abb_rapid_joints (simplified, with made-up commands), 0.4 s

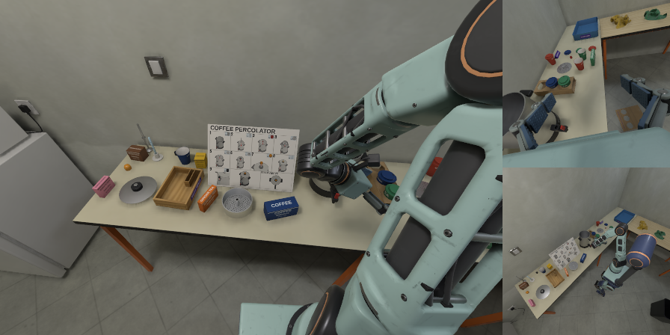R joints 35 19 40 137 -84 72 -31, 380 -229 311, 11 -86 -50, -99 -14 2, 138. Torso joints 413. Base. Camera 1 139 772, 71 3 -71, 4 -100 0
MoveAbsJ [34.7,19.1,40.0,137.3,-84.2,72.5,-31.3], v10, fine, tool0;
g_MoveTo 138.0;
Set_torso [412.8];
Set_base [0.0,0.0,0.0];

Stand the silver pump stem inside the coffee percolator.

MoveAbsJ [34.7,19.1,39.9,137.3,-84.2,72.4,-31.4], v200, fine, tool0;
Set_base [10.7,67.7,0.0];
